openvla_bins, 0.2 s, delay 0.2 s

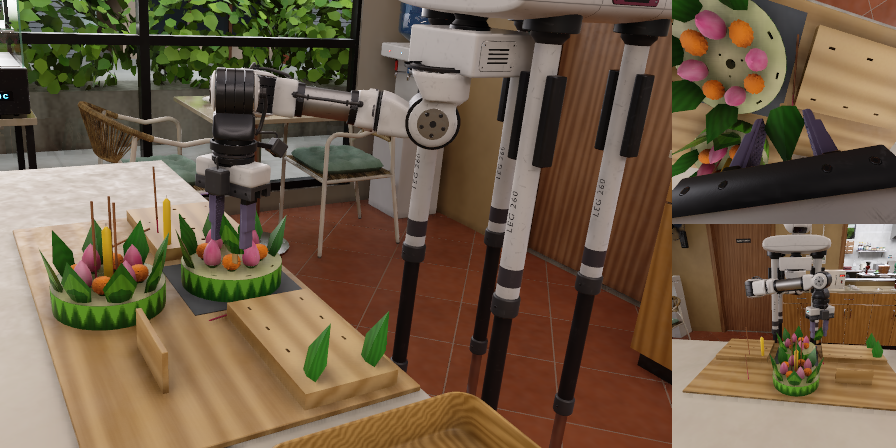R -163 19 1045, -7 94 33, 83 24 -50, 48. Base. Camera 517, 6 -94 -34

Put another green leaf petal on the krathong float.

121 135 134 129 120 124 88 128 128 128
